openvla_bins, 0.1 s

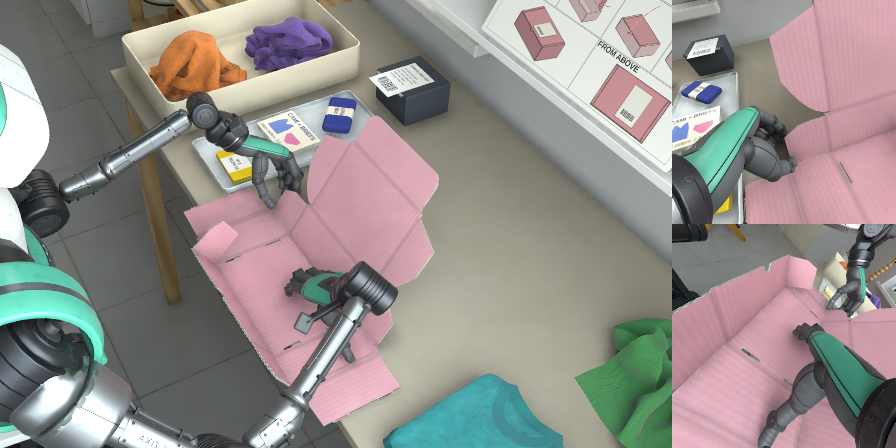R -27 171 1383, -1 70 72, -58 -59 56, 96, tips 15 -37 105, 21 130 107, 4 130 108, -13 131 104, -30 124 84. L -101 -47 1565, 19 93 31, -85 31 -43, 30, tips 15 -24 124, 21 -69 125, 4 -69 125, -12 -67 120, -28 -71 109. Base. Camera 1871, 1 -71 -70

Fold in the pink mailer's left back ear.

128 128 128 128 128 128 255 128 128 128 128 128 128 128 128 128 128 128 128 128 128 128 121 127 120 128 128 128 79 128 128 128 128 128 128 128 128 128 128 127 129 128 128 128 128 128 128
